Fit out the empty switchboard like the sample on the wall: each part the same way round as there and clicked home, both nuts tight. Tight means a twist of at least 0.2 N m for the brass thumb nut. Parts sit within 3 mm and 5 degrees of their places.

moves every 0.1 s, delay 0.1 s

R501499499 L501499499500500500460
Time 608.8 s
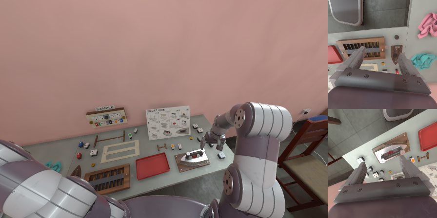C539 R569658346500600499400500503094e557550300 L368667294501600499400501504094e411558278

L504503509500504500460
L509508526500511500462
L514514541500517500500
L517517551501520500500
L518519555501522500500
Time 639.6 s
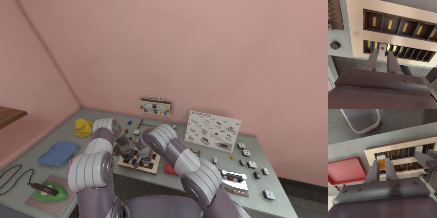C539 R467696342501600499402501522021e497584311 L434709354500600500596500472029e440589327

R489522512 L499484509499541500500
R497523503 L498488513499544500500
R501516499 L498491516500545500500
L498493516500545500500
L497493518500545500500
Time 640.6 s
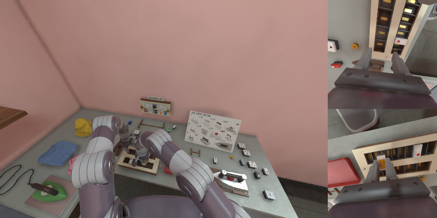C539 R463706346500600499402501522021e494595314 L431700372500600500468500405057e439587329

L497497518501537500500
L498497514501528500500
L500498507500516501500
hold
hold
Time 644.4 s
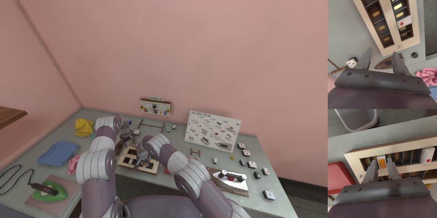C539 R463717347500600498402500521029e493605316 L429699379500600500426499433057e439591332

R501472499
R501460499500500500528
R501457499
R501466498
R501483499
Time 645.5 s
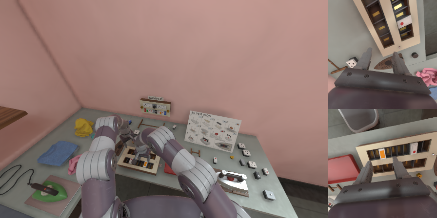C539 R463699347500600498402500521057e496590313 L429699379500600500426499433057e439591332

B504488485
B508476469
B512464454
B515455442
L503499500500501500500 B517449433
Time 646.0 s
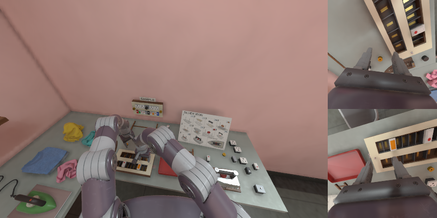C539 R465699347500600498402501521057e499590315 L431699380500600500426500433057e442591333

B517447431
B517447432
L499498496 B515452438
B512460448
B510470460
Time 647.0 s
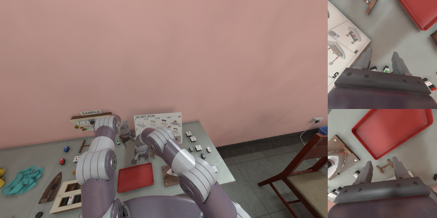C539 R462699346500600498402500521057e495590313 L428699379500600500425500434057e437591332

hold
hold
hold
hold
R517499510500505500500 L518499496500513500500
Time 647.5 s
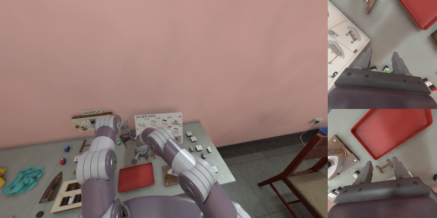C539 R463699346500600498402500521057e495590313 L429699379500600500425500434057e438591332

R536499522500510500500 L539500493500527500500
R553499526500513500500 L555500491500536500500
R562500524501515500500 L562499490500542500500
R565500520501516499500 L563499488500544500500
R565500517501516499500 L562500488500544500500
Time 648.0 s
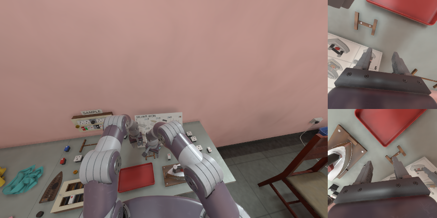C539 R486699358499600498409500541057e511586322 L452699375500600500401500486057e454588330

R566500514500516499500 L562501488500544500500
R566500513500516499500 L562500489500544499500
R567500513501516499500 L563501489500545499500
R568501512501516499500 L562502489500545499500
R568500511500516499500 L560504489500546500500
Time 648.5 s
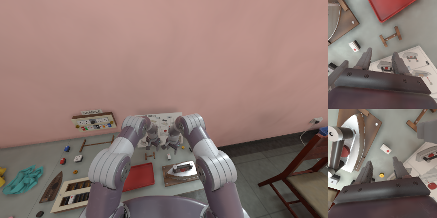C539 R517699365499600499423500564057e528584328 L482700370500600500417500556057e470588328

R567500512500515499500 L555507489500544500500
R566500512501515499500 L546513492500541499500
R566501512501516498500 L535519493500536499500
R566501512500516498500 L519523496500522499500
R566500512500516499500 L505524499500508499500
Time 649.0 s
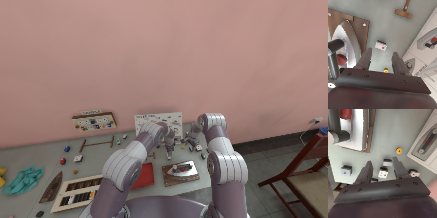C539 R552700372499600499444500583057e550586331 L508706366499600500481500598057e486596325

R565502512501516499500 L499516499
R564505511501517499500
R560512510501517499500 L499499499
R551519508501516499500
R530525505500510498500
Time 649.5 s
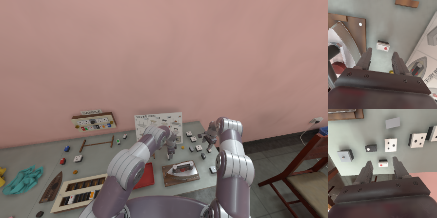C539 R586703378499600500472500596057e571597331 L509713365500600499488501599057e487602326

R509526502500504498500
R499516500
R498505499
hold
hold
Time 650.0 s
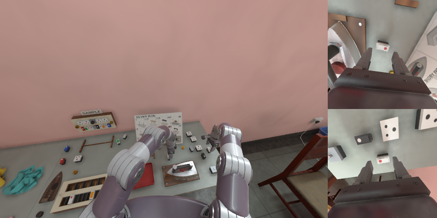C539 R594713379500600500481500598057e575609332 L509713365500600499488501599057e487602326

hold
hold
R498498500 L498499500
hold
R498498499
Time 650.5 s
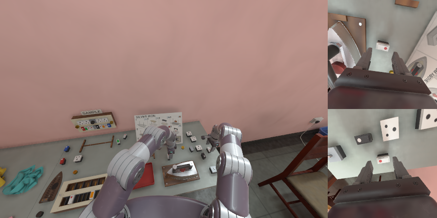C539 R594713379500600500481500598057e575609332 L509713365500600499488501599057e487602326

hold
hold
hold
R500506499 L498507498501502500500
R502513500 L497514498501504500500
R502516500501500501500 L498516498501504500500
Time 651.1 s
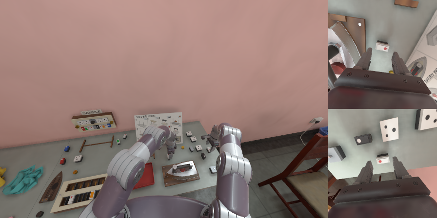C539 R594714380500600500481500598057e575610332 L509714365500600500489500599057e487603327

R501515500 L498515498
R500511499 L499512498500501500500
R499507499500500499460 L499507499500501500460
R498503499500500499460 L499503499500500499460
R498501499500500500460 L499502499500500499460
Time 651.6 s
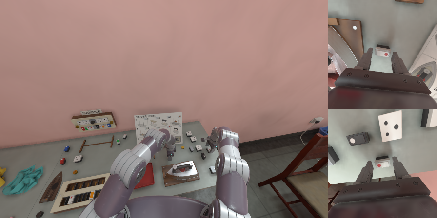C539 R595722380500600500481500598042e575617332 L508721365500600500493500600042e487609327

R499501499500500500490 L499502499500500500490
R499501499500500500490 L499502499500500500490
R499501499500500500490 L499502499500500500490
hold
hold
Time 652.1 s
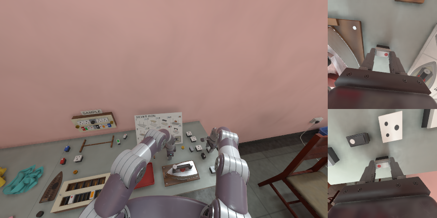C539 R595722381500600500481500598041e576618333 L509721366500600500493500600042e487609328

hold
R499483499 L498484499
R497466499500498500500 L496467498
R485457499500488500500 L486455497500503500500
R470460498500478500500 L471456494500506500500
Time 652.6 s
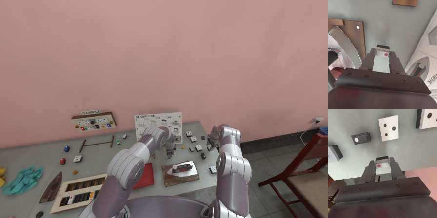C539 R594713380500600500478500597041e575611331 L507713364500600500494500600042e486603326

R453470498500470500500 L454464491500508500500
R440481499499465500500 L442471490499509501500
R434489500499465500500 L437477490499509501500
R433491500499466501500 L436480489499509501500
R434493499500466501500 L435482488500509501500
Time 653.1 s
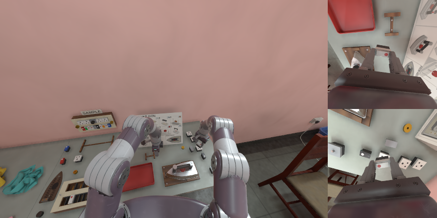C539 R567702380500600500428500570041e561594333 L482697361501600500509500600042e472583323

R435494498500466501500 L437482488500509501500
R434494498500467501500 L446485489499508502500
R436494499500468500500 L458489492499506502500
R445495500500472500500 L476493495
R458496499500479501500
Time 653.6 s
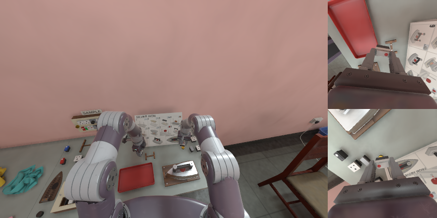C539 R533699380501600500401501516041e540591333 L455689357500600500523500597042e454573320

R477498499500488501500
hold
R500499499
hold
hold
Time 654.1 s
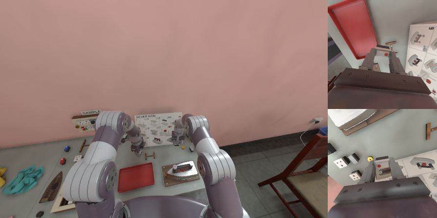C539 R524699380500600500400500501041e533591332 L454689356500600499523501597042e453572319

hold
hold
R501499499
hold
R501499499
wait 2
B499502504
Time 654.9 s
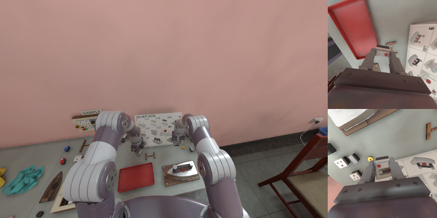C539 R525699380500600500400500501041e533591332 L454689356500600499523501597042e453572319

B495509515
B490519531
B485529547
B480537559
B477541566
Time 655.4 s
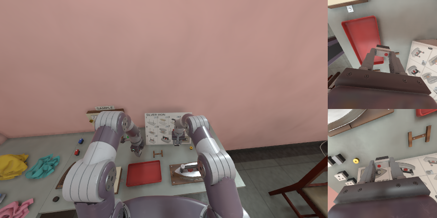C539 R523699379499600499400499501041e535591331 L453689356499600499523501597042e454572320

B476542569
B477540568
B479536562
B484530550
B488523537
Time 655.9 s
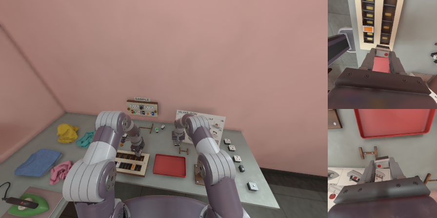C539 R525698380500600500400500501041e538591333 L455689356500600499523500597042e457572321

B494512520
hold
hold
hold
hold
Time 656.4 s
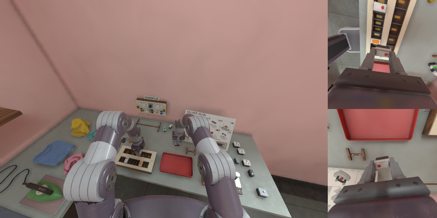C539 R525699380500600499400500501041e533591332 L454689356499600499523501597042e453573319

hold
R498498498500500500500
hold
hold
hold
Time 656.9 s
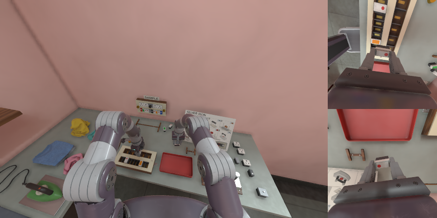C539 R525698380500600499400500501041e534591332 L454689356500600499523501597042e453572319

hold
R483497490500491500500 L484501497
R465495481500480500500 L468503495
R451494474500473500500 L455508493
R445494472500471500500 L451513493
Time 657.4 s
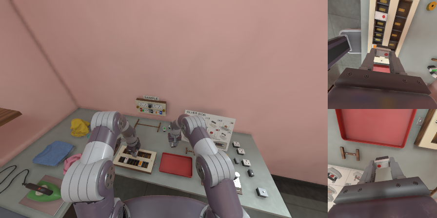C539 R515698375500600500402500482041e529589330 L445690355500600499523501597042e448573319

R444494470500469500500 L461520495
R444494470499468501500 L477526497
R445494470499468501500 L490527499
R445494470499468501500 L498523499
R444497470499466501500 L501513499
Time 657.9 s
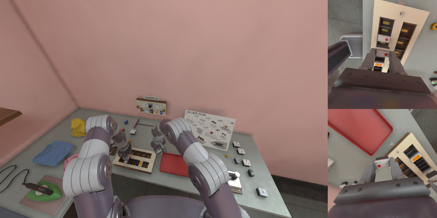C539 R486695360500600499428500431041e511585321 L431703354500600499523501597042e438582323

R444500470500465501500
R452509474500467501500
R464517480500471501500
R480524489500482501500
R494525496
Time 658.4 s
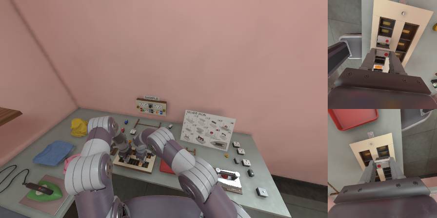C539 R461699348501600499477499403041e496591314 L431705354500600499523501597042e438584325

R501516499
R502505499
hold
hold
hold
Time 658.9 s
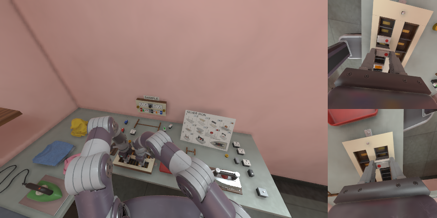C539 R461705347500600499479499402041e494597314 L431705354500600499523501597042e438584325

hold
L502499499
hold
L502499499
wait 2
R501505499 L500505499
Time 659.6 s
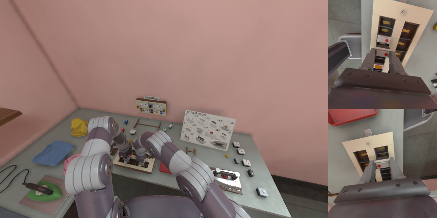C539 R461705347500600499479499402041e494597314 L432705354500600499523501597042e438584325

R501511498 L500510499
R501514498 L500513499
R500512499500500501500 L501512499
R501512499 L501512498
R501511499 L501511499
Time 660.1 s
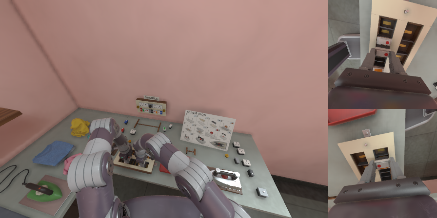C539 R461711347500600499479499402041e493601315 L431710354500600499523501597042e438589327

R501507499 L501506499
hold
hold
R501508499 L501507499
R501514499 L501514499
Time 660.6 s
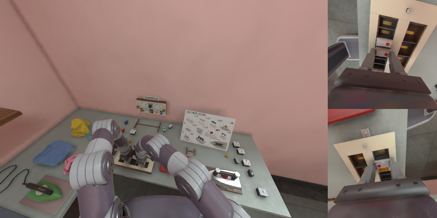C539 R460714347499600499479499402041e493604315 L431713354500600500523500597042e437592328

R501517499 L501517499
R501516499 L501515499
R501517499 L501515499
R501512499 L501510499
R501505499 L501505499
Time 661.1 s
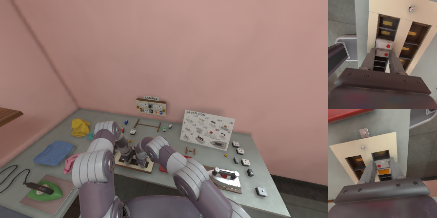C539 R460718349499600500479500402041e491608318 L430717356499600500523500597042e436596331

R501500499 L501499499
R501499499 L501498499
hold
hold
R501499499500500500510 L501498499499500500510
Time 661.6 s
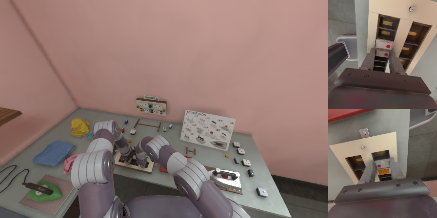C539 R460717347500600499479499402041e493607316 L431717354500600500523500597042e437594329

R501499499500500500508 L501498499499500500508
hold
hold
R501489498 L501491499
R501471498 L501477499
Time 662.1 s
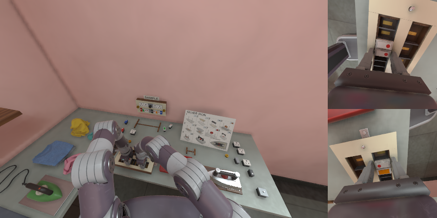C539 R460717347500600499479499402049e492607315 L431717354500600499523501597050e437594329

R501458499500500500511 L499466504500495500500
R501456499 L497461513500486500500
R501466499 L496466522500482500508
R501484500 L495480527500483500500
L496492523500488500500
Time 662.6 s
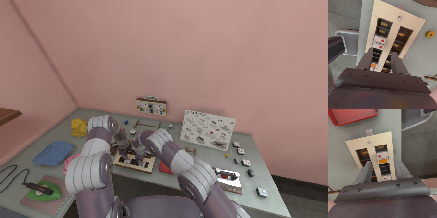C539 R460699347499600499479499402060e495592313 L430700361500600499504501600058e438583326

L498498511
L500498502
hold
hold
hold
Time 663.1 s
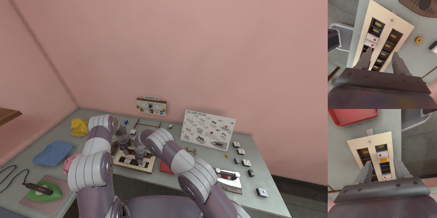C539 R461699347500600499479499402060e495592313 L429699366500600499496501600058e438584327

hold
B501500500
B507498495
B519493487
B532488479
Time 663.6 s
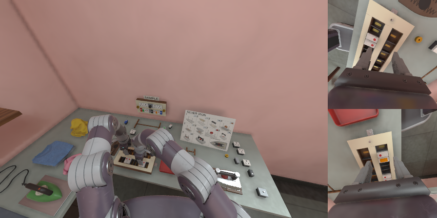C539 R461699348500600499479499402060e495592314 L429699366500600500496500600058e438584328

B543485472
R503501504 B551482467
L501501502 B554480465
B552481466
B546483469
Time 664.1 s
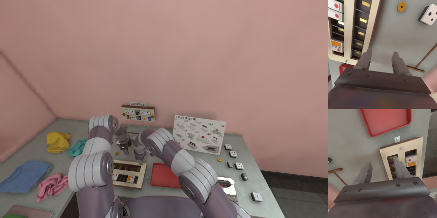C539 R461699347500600499479499402060e495592312 L429699366500600499496501600058e438584326

B538486474
B527490482
B514495491
hold
hold
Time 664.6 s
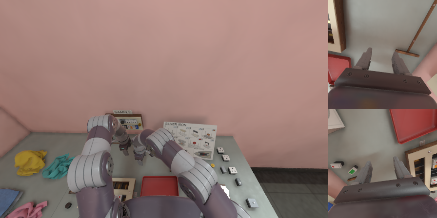C539 R460699346499600499479499402060e494591310 L428699364500600499496501600058e436584324

hold
hold
hold
hold
hold
